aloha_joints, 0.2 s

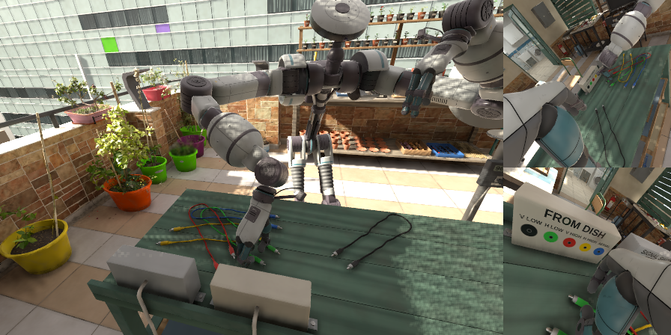R joints 118 61 -116 100 -131 69 -80, 759 -446 20, -1 1 -100, 69 -72 -2, 13, tips 24 35 133, 26 81 135, 8 54 93. L joints 101 42 -44 121 87 -92 18, 588 73 392, -1 1 -100, -58 82 1, 119, tips 22 14 152, 30 -130 154, 6 -130 154. Torso joints 466. Base. Camera 1233 -474 568, -88 6 -47, 9 100 -4
[1.760, 0.735, -0.771, 2.106, 1.521, -1.609, 0.320, 1.00, 0.022, 0.014, 0.152, 0.030, -0.130, 0.154, 0.006, -0.130, 0.154, 2.068, 1.058, -2.018, 1.746, -2.278, 1.213, -1.399, 0.11, 0.024, 0.035, 0.133, 0.026, 0.081, 0.135, 0.008, 0.054, 0.093, 0.466, 0.000, 0.000, 0.000]

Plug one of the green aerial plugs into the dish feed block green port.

[1.760, 0.735, -0.771, 2.106, 1.521, -1.609, 0.320, 1.00, 0.022, 0.014, 0.152, 0.030, -0.130, 0.154, 0.006, -0.130, 0.154, 2.064, 1.056, -2.019, 1.744, -2.281, 1.211, -1.396, 0.11, 0.024, 0.035, 0.133, 0.026, 0.082, 0.135, 0.008, 0.054, 0.093, 0.466, 0.000, 0.000, 0.000]
